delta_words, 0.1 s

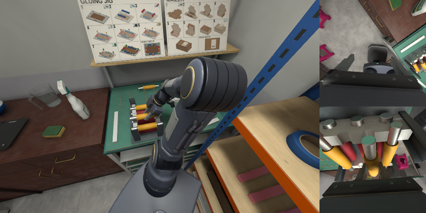R -80 509 372, -57 81 -13, 22 0 -98, 33. L -490 247 56, 0 100 0, 53 0 85, 110. Base. Head -58 49. Camera 638, 0 75 66, 100 0 0

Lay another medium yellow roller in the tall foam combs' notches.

R down 1 close 11 L right 0 tipaway 0 B500500500 E501499
